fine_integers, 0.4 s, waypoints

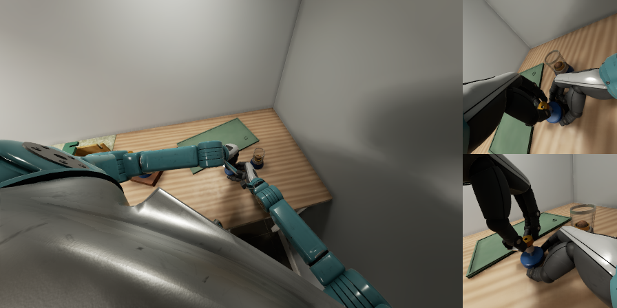R 389 204 15, -14 80 -58, 98 17 0, 21, tips 15 21 124, 15 70 125, 6 45 63. L 386 209 75, 0 1 -100, -99 -14 0, 15, tips 15 -31 124, 24 -61 125, 6 -62 125. Base. Head 30 54. Camera 98 37 605, 51 30 -81, 51 -86 0
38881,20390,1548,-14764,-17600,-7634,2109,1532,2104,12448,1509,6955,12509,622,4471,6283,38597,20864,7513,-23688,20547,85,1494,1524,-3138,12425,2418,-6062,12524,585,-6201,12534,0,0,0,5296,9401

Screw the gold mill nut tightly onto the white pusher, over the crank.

38864,20423,1467,-14815,-17573,-7629,554,1645,3890,12054,1756,5163,12038,623,4479,6283,38587,20757,7415,-12998,28570,93,29,1623,-4881,11872,2245,-5423,12328,593,-5356,12242,-1,-1,-1,5285,9401
